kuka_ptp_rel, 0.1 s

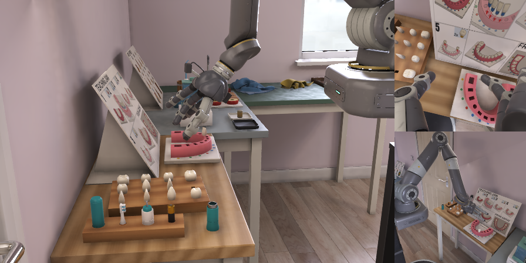R joints -17 41 -45 138 -44 -61 140, 543 -99 123, 60 18 -78, 33 -94 4, 105, tips 0 -70 176, 30 125 157, 0 59 178, -30 121 160. Torso joints 863. Base. Camera 410 1018 435, 8 -96 -28, -100 -8 -2

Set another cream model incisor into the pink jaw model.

PTP_REL {A1 -4.74, A2 -0.78, A3 0.80, A4 0.24, A5 3.82, A6 5.23, A7 0.72}
GRIP(87.7)
SET_thumb({thumb_x 0.0, thumb_y 2.3, thumb_z 0.6})
SET_middle({middle_x 0.0, middle_y -3.8, middle_z 0.0})
